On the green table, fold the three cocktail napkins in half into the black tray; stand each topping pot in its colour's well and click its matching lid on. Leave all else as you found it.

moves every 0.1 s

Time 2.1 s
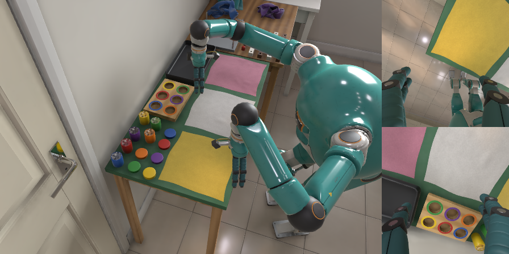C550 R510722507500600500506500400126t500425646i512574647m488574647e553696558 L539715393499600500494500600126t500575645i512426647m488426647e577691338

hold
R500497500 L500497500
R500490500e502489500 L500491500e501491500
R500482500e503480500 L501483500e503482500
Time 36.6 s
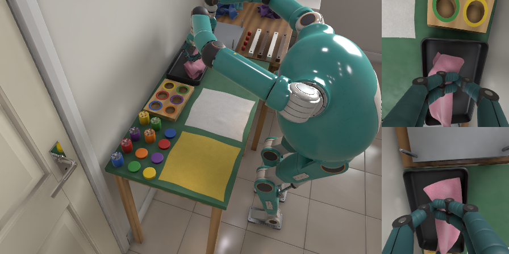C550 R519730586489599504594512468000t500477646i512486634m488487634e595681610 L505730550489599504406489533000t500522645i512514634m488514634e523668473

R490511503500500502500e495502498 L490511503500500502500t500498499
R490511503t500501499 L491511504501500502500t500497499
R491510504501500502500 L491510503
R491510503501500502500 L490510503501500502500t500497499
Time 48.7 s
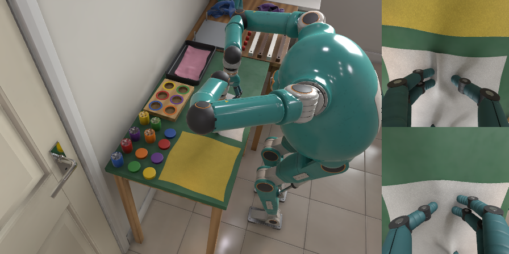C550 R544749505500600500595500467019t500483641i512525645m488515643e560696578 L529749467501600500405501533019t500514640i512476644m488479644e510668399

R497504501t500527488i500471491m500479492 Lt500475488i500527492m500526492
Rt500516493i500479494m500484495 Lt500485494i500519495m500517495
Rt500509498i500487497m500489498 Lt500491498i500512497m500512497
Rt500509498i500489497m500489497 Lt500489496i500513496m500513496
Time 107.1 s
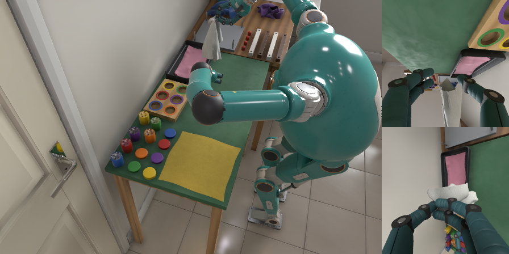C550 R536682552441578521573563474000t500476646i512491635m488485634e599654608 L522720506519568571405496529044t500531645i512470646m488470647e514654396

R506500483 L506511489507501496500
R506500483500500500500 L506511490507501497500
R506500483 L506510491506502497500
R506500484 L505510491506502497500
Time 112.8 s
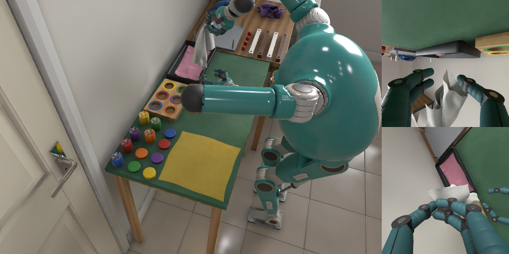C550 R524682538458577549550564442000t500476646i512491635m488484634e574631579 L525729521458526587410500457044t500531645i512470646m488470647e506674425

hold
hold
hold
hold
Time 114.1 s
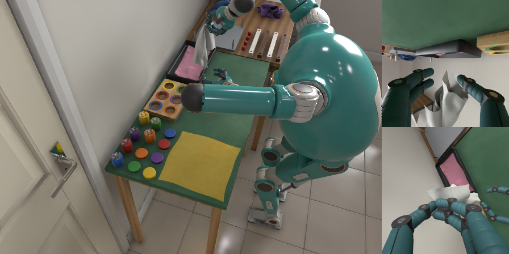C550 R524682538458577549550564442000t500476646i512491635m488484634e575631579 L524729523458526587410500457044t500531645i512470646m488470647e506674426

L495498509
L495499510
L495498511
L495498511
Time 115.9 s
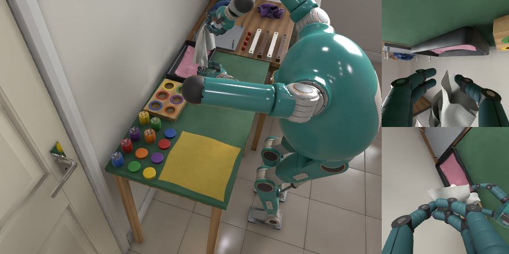C550 R524682538458577549550564442000t500476646i512491635m488484634e575631579 L519727533458526587410500457033t500525645i512476646m488476647e506671432

Lt500495500m500505500
Lt500495500i500505500m500505500
Lt500495500i500504500m500505500
Lt500495500i500505500m500505500
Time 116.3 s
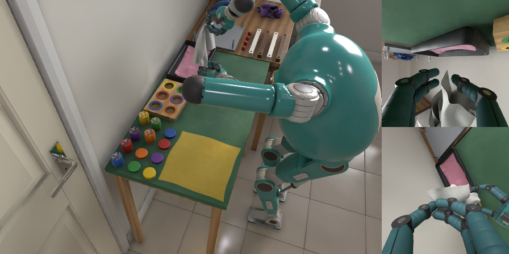C550 R524682538458577549550564442000t500476646i512491635m488484634e575631579 L519727533458526587410500457021t500519645i512481646m488482647e506671432

Lt500495500i500505500m500505500
Lt500495500i500505500m500505500
Lt500495500i500505500m500505500
Lt500495500i500505500m500505500
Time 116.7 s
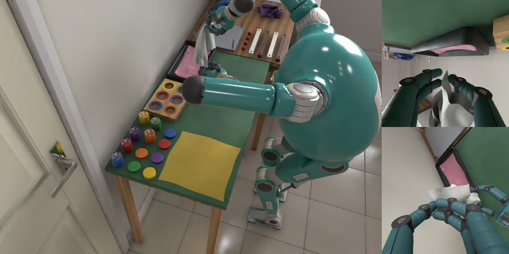C550 R524682538458577549550564442000t500476646i512491635m488484634e575631579 L519727533458526587410500457009t500513645i512487646m488487647e506671432

Lt500495500i500505500m500505500
Lt500495500i500505500m500505500
Lt500495500i500505500m500505500
Lt500495500i500505500m500506500
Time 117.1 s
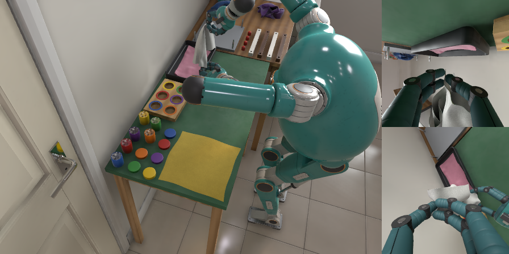C550 R524682538458577549550564442000t500476646i512491635m488484634e575631579 L519727533458526587410500457000t500508646i512492647m488492647e506671432

Lt500494499i500506499m500507499
Lt500498499i500507499m500508499
Li500507499m500504498
Lt500484492i500511495m500514493
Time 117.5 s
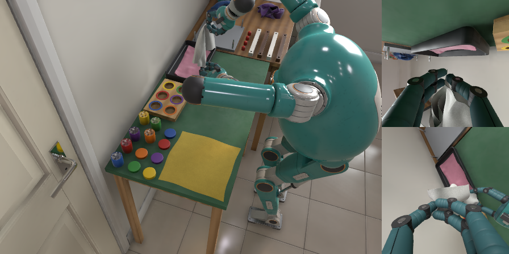C550 R524682538458577549550564442000t500476646i512491635m488484634e575631579 L519727533458526587410500457000t500510647i512495648m488493649e506671432

Lt500471484i500519489m500522488
Lt500463475i500526483m500530482
Lt500464476
L500500500i500525485
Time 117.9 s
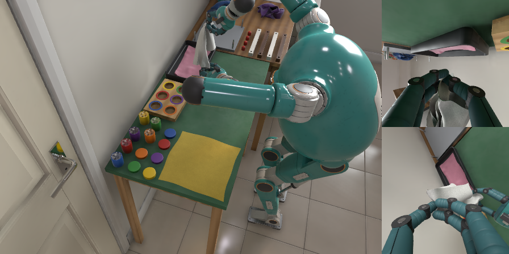C550 R524682538458577549550564442000t500476646i512491635m488484634e574631579 L519727533458526587410500457000t500503644i512498645m488496647e506671432

Lt500470479
Lm500526484
hold
hold
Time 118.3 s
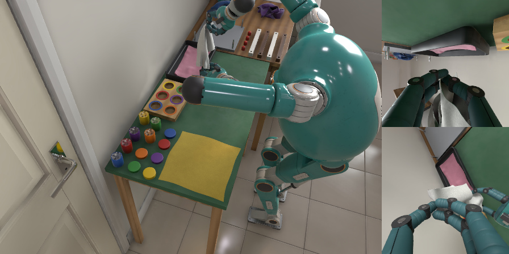C550 R524682538458577549550564442000t500476646i512491635m488484634e575631579 L519727533458526587410500457000t500502644i512498646m488496647e506671432

hold
hold
hold
hold
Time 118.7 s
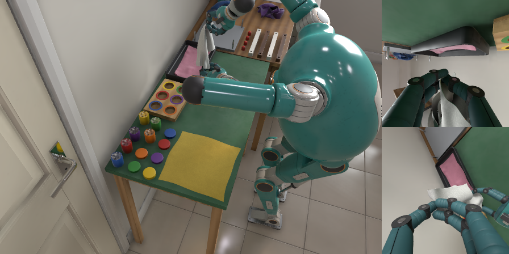C550 R524682538458577549550564442000t500476646i512491635m488484634e574631579 L519727533458526587410500457000t500502644i512498646m488496647e506671432

hold
hold
hold
hold
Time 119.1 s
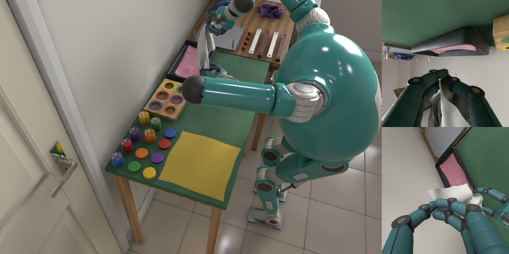C550 R524682538458577549550564442000t500476646i512491635m488484634e574631579 L519727533458526587410500457000t500502644i512498646m488496647e506671432

hold
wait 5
R501500502500499500500 L500498498498500501500
R502500504 L500497496497500502500
R503500505499499499500 L499496495496500502500
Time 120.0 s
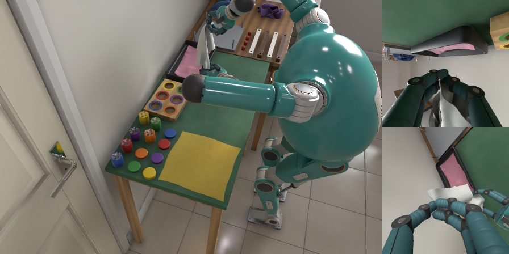C550 R525682539458577548551564442000t500476646i512491635m488484634e575631580 L519727532458527587410497457000t500502644i512498646m488496647e506669432

R503500505499498499500 L499495495495501502500
R503500505500498499500 L499494495494501502500
R503501505500498499500 L499494494494500503500
R503501506499498499500 L499494494494501503500
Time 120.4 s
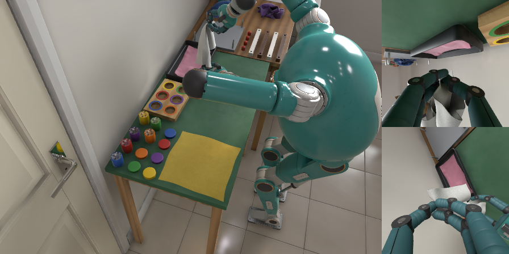C550 R526682541458578546553563443000t500476646i512491635m488484634e578631583 L518724529457533584410491458000t500502644i512498646m488496647e507663431

R503501506499497499500 L500493494493501503500
R504501506499497499500 L500492494493501503500
R504501506499497499500 L498492494493500504500
R504501507499498499500 L499492493492501504500e507474501
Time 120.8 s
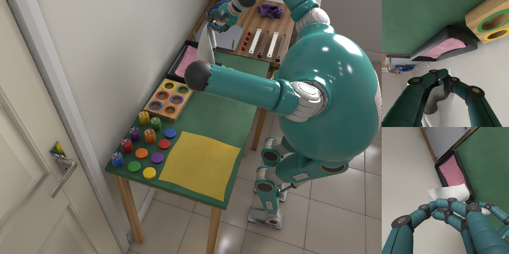C550 R528683544457579543557561445000t500476646i512491635m488484634e581633587 L518721527457539581410482460000t500502644i512497646m488496647e509654430

R504501507500497498500 L500491493492501503500
R505502507499497498500 L500490493492501503500
R505503506499497499500 L500491493491501504500
R504502506499497499500 L499489493491501504500
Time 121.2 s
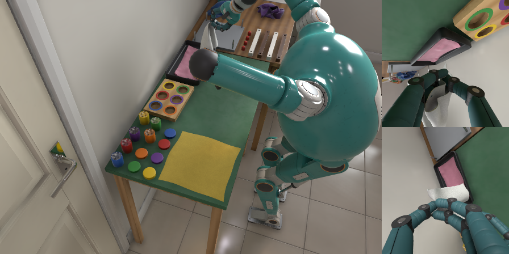C550 R530684546457580540560559447000t500476646i512491635m488484634e585634591 L518717523456546577411472465000t500502644i512497646m488496647e513643430

R504502506499497499500 L500488493491501504500
R505503505499497498500 L500488492490501504500
R505503505499496498500 L500488493490501504500
R504503505499496499500 L500488493491501505500e515477499
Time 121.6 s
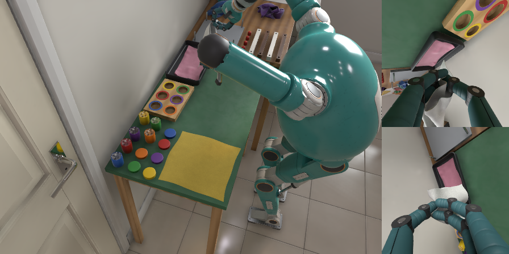C550 R532685549457582537565557449000t500476646i512491635m488484634e589635595 L518712520454554570412462471000t500502644i512497646m488496647e519631430

R504503504499497499500 L500487492491501505500e512482494
R504503504499496498500 L499486491491501504500e511485491
R504503504499495498500 L500485492491501504500e511485491
R505506504498495498500 L501486492490501504500e510487492
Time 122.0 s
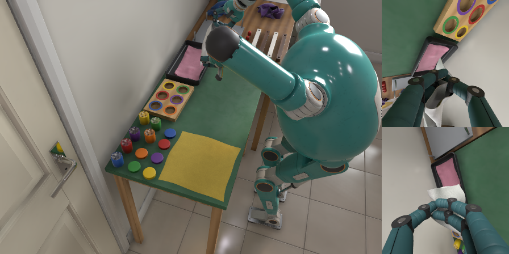C550 R533687550456584533569555453000t500476646i512491635m488484634e592637598 L518706516451559564415453478000t500501644i512497646m488496647e524624427

R506506504498495498500 L500485492490501504500e511487493
R505506503498495497500 L500484493490501505500e510488494
R505508503499495497500 L501485493490501505500e509490494
R504508502499494498500 L500484494491501504500e508492494
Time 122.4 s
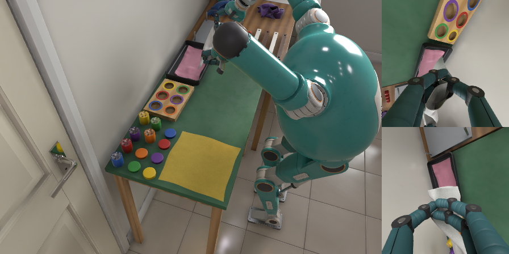C550 R536690552457586527575551457000t500476646i512491635m488484634e597640601 L518700512447565555418444487000t500501644i512497646m488496647e528619423

R504507502498494498500 L501484495491501504500e507493496
R504506501498495498500 L501485496491501505500e506494499
R503507501498495498500 L501485497491501504500e504496500
R502507500499496498500 L502485498491500504500e502498501
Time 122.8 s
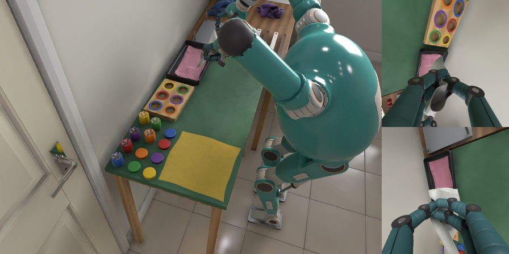C550 R537693552458588521579547462000t500476646i512491635m488484634e600642604 L519693510444568547422438496000t500501643i512497647m488496647e530616422

R502506499499497499500 L502485499492500504500e501500503
R502506498499498499500 L502486500492501503500e499501502
R502505497499498499500 L502485500493501503500e498501502
R501506496500498499500 L502487500494501503500e500500503
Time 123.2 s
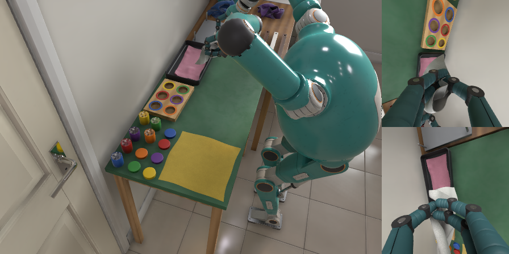C550 R538695551458589519582546464000t500476646i512491635m488484634e601643604 L520687510441570539425434504000t500501643i512497646m488495647e530616422

R500506496500498499500 L501487500494500503500e502498504
R500506496499498499500 L502487500494500503500e502498504
R500505496499498499500 L502487500495501503500e502498503
R500505495 L502487500495501503500e501498503
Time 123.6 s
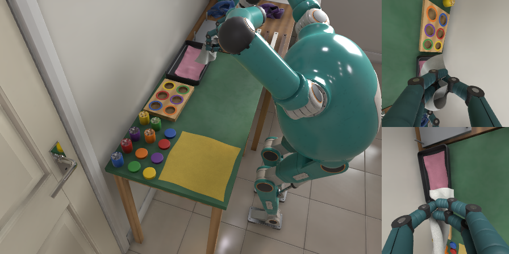C550 R538698550459590517583544467000t500476646i512491635m488484634e599644604 L520681509438571534428432511000t500501643i512497646m488495647e531616424

R499504494500499500500 L501487500495501503500e501498504
R499505494500498499500 L501489500495500502500e501499505
R499505494499498499500 L502489500495500502500e500500505
R499504495 L502490500495500502500e500500504
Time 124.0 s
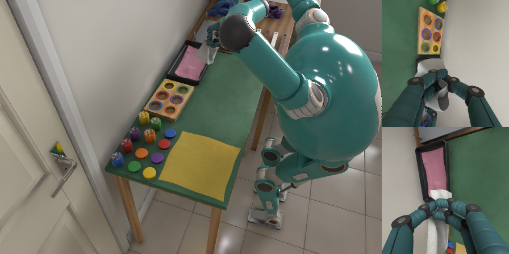C550 R538700547460590516585543469000t500476646i512491635m488484634e597644603 L521676509436571529430430517000t500501643i512496646m488495647e531615426

R499503495500499500500 L501490500496500502500e500501504
R499503494500498499500 L501491500496501502500e499502504
R499503494 L501492500496501502500e498502504
R499503495 L501492500497500501500e498502504
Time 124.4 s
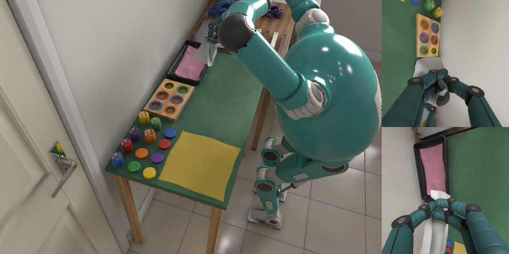C550 R537701544460591515585543470000t500476646i512491635m488484634e594644602 L522672509434571525433429522000t500501643i512497646m488495647e531616427

R499503496499499500500 L501493500498500501500e498502503
hold
R500500499 L500499500499500501500
hold
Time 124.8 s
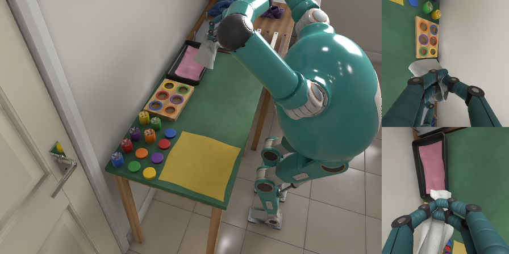C550 R537702543460591514586542470000t500476646i512491635m488484634e594644602 L522670509433570523433429523000t500501643i512497646m488495647e530616428

hold
hold
hold
hold
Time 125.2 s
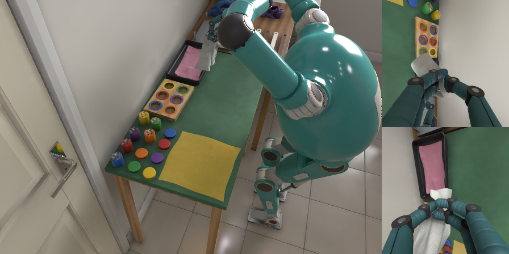C550 R537702543460591514586542470000t500476646i512491635m488484634e594644602 L522670509433570523434429523000t500501643i512497646m488495647e530616428

hold
hold
hold
hold
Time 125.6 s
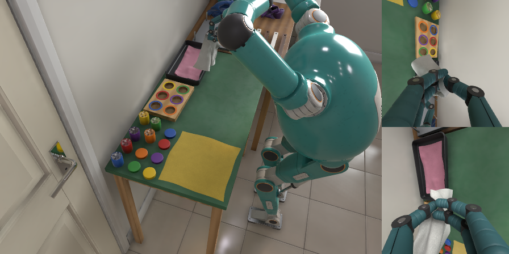C550 R537702543460591514586542470000t500476646i512491635m488484634e594644602 L522670509433570523434429523000t500501643i512497646m488495647e530616428

hold
hold
hold
hold
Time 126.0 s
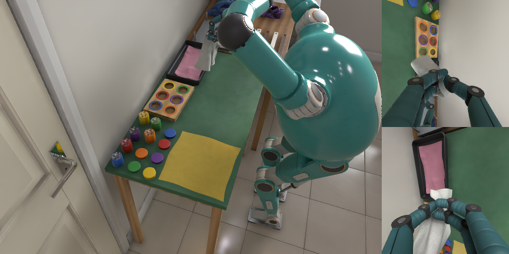C550 R537702543460591514586542470000t500476646i512491635m488484634e594644602 L522670509433570523434429523000t500501643i512497646m488495647e530616428

hold
hold
hold
hold
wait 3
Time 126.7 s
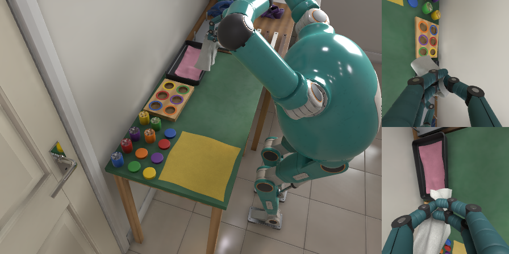C550 R537702543460591514586542470000t500476646i512491635m488484634e594644602 L522670509433570523434429523000t500501643i512497646m488495647e530616428

Rt500503500i500530512m500535513
Rt500494500i500538512m500558513
Rt500492500i500533509m500549510
Ri500518502m500522502
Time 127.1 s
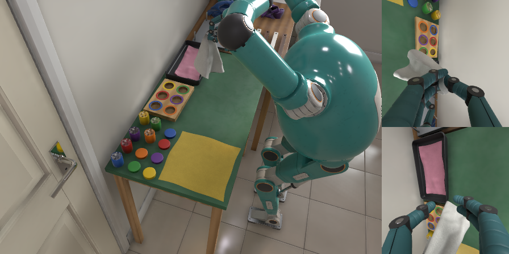C550 R537702543460591514586542470041t500471646i512525647m488533647e594644602 L522670509433570523434429523000t500501643i512497646m488495647e530616428

Rm500501499
hold
hold
Rm500498500
